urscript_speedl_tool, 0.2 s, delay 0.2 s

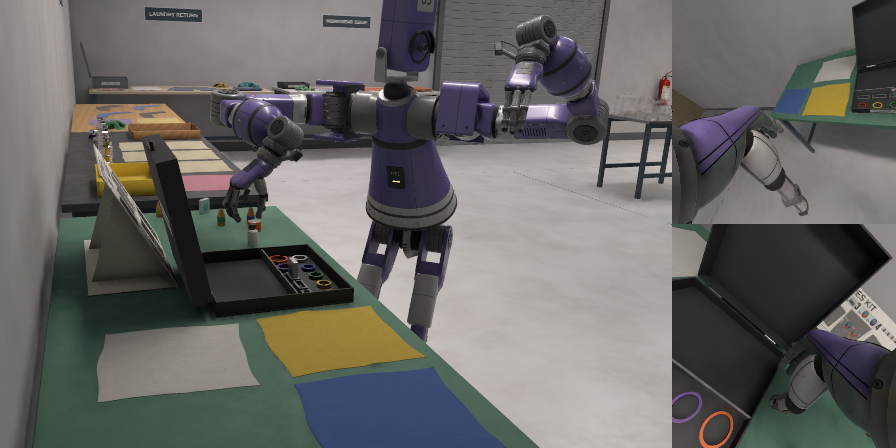R -205 429 1590, 0 100 6, -90 2 -43, 40, tips 15 20 124, 24 74 125, 6 74 125, -10 41 66. L 395 172 1470, 0 100 0, 41 0 91, 96, tips 15 12 123, 21 -106 124, 4 -106 125, -13 -107 122. Base. Camera 556, 1 27 96, 100 -3 0

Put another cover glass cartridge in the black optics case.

speedl(in_tool([-0.163, 0.060, -0.012, -0.02, 0.12, -0.02]), a=5) # right
rq_move(150) # right
set_thumb([0.000, 0.000, 0.000]) # right
set_index([0.000, 0.000, 0.000]) # right
set_middle([0.000, 0.000, 0.000]) # right
set_ring([0.000, 0.000, 0.000]) # right
speedl(in_tool([0.000, 0.000, 0.000, 0.00, 0.00, 0.00]), a=5) # left
rq_move(0) # left
set_thumb([0.000, 0.000, 0.000]) # left
set_index([0.000, 0.000, 0.000]) # left
set_middle([0.000, 0.000, 0.000]) # left
set_ring([0.000, 0.000, 0.000]) # left
set_base([0.000, 0.000, 0.00])
